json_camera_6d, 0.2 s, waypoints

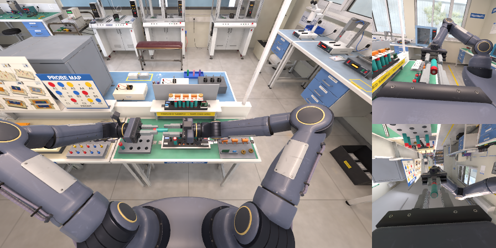R -88 28 604, -100 0 0, 0 76 -64, 32. L -138 27 602, 100 0 0, 0 76 -64, 17. Base. Head 0 50. Camera 696, 0 -64 -77
{"right": {"position": [-0.088, 0.028, 0.604], "rotation": [0.000, 0.644, 0.765, -0.001, 0.765, -0.644], "gripper": 0.032}, "left": {"position": [-0.138, 0.027, 0.602], "rotation": [-0.003, -0.644, -0.765, 0.000, 0.765, -0.644], "gripper": 0.017}, "base": [0.000, 0.000, 0.000], "head": [-0.001, 0.871]}

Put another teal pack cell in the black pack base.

{"right": {"position": [-0.088, 0.028, 0.605], "rotation": [0.000, 0.644, 0.765, -0.001, 0.765, -0.644], "gripper": 0.000}, "left": {"position": [-0.137, 0.027, 0.602], "rotation": [0.003, -0.644, -0.765, -0.001, 0.765, -0.644], "gripper": 0.000}, "base": [-0.001, 0.001, 0.000], "head": [-0.017, 0.871]}
